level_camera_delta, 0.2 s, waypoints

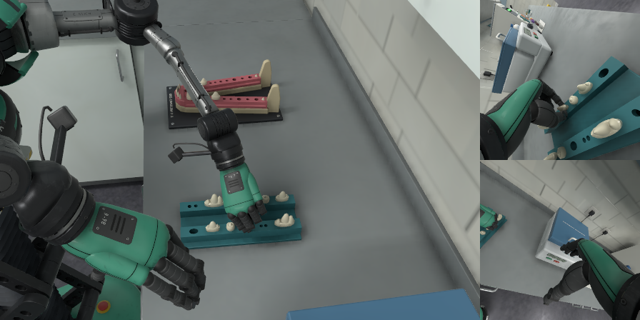R -100 477 274, 0 100 0, 100 0 -4, 96, tips 15 -12 123, 21 106 124, 4 106 125, -13 107 122, -28 104 102. L 35 756 562, 34 94 4, -11 0 99, 1, tips 15 -36 125, 16 -59 126, 7 -43 72, -10 -41 64, -21 -40 58. Camera 800, 2 71 70, 100 -3 0

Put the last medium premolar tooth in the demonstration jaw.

R500500500500500500500 L500481502500500500499t501494498i501506498m500500497r500500497l500500498
